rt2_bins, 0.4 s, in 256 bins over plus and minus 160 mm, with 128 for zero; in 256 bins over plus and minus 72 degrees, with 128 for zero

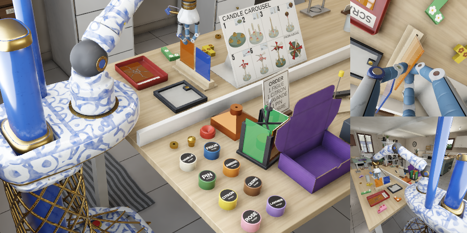R 614 215 148, 0 -1 -100, 100 -2 0, 0, tips 0 -9 145, 4 5 145, -5 5 145. Base. Camera -476 -1129 1043, 49 64 -60, 80 -60 2

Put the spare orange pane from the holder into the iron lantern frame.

0 128 128 180 128 128 121 189 128 128 128 128 128 128 128 128 128 128 128 128
